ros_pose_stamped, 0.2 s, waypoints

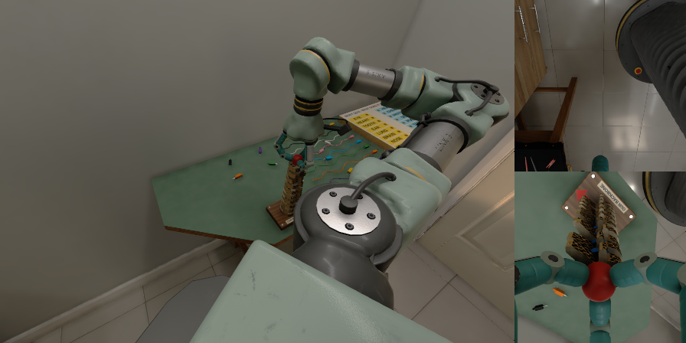R 181 -490 236, 0 0 -100, 27 96 0, 20, tips 0 -18 132, 14 9 132, -16 9 132. L 348 240 340, 0 0 -100, 0 -100 0, 142, tips 0 82 147, 71 -41 147, -71 -41 147. Base. Head -60 44. Camera 65 -73 604, 36 -62 -70, -87 -50 0
right_pose: {position: {x: 0.1808, y: -0.4897, z: 0.2355}, orientation: {x: -0.139, y: -0.990, z: -0.002, w: 0.000}}
right_gripper: {position: 0.0199}
right_thumb: {thumb_x: 0.0000, thumb_y: -0.0184, thumb_z: 0.1315}
right_index: {index_x: 0.0143, index_y: 0.0087, index_z: 0.1322}
right_middle: {middle_x: -0.0162, middle_y: 0.0092, middle_z: 0.1322}
left_pose: {position: {x: 0.3484, y: 0.2396, z: 0.3396}, orientation: {x: -1.000, y: 0.000, z: 0.000, w: 0.000}}
left_gripper: {position: 0.1421}
left_thumb: {thumb_x: 0.0000, thumb_y: 0.0820, thumb_z: 0.1466}
left_index: {index_x: 0.0711, index_y: -0.0410, index_z: 0.1465}
left_middle: {middle_x: -0.0711, middle_y: -0.0410, middle_z: 0.1465}
base: {forward: 0.0000, left: 0.0000, turn_left: 0.000}
head: {pan: -1.046, tilt: 0.767}

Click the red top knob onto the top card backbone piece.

right_pose: {position: {x: 0.1804, y: -0.4895, z: 0.2357}, orientation: {x: -0.139, y: -0.990, z: -0.001, w: 0.000}}
right_gripper: {position: 0.0211}
right_thumb: {thumb_x: 0.0000, thumb_y: -0.0202, thumb_z: 0.1317}
right_index: {index_x: 0.0156, index_y: 0.0092, index_z: 0.1321}
right_middle: {middle_x: -0.0180, middle_y: 0.0096, middle_z: 0.1323}
left_pose: {position: {x: 0.3483, y: 0.2397, z: 0.3394}, orientation: {x: -1.000, y: 0.000, z: 0.000, w: 0.000}}
base: {forward: -0.0001, left: -0.0001, turn_left: 0.000}
